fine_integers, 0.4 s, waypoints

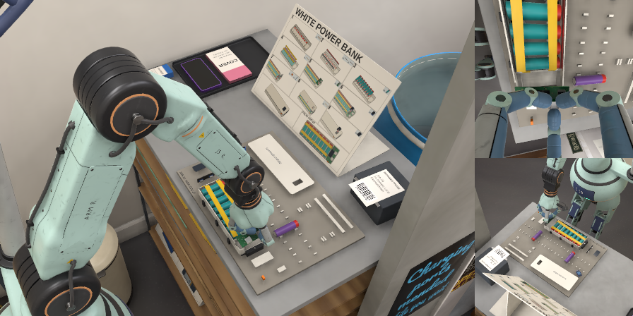R 397 26 68, 20 0 -98, 86 -48 18, 11, tips 0 -12 133, 10 6 132, -14 9 133. Base. Camera 40 -531 1062, 32 59 -74, 88 -48 0
39730,2622,6818,26011,15486,2666,1075,0,-1177,13273,1043,557,13180,-1412,859,13267,0,0,0

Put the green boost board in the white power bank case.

39728,3635,5817,25819,15360,3263,0,0,-719,12964,655,360,12898,-1000,489,12942,-13,-11,-1
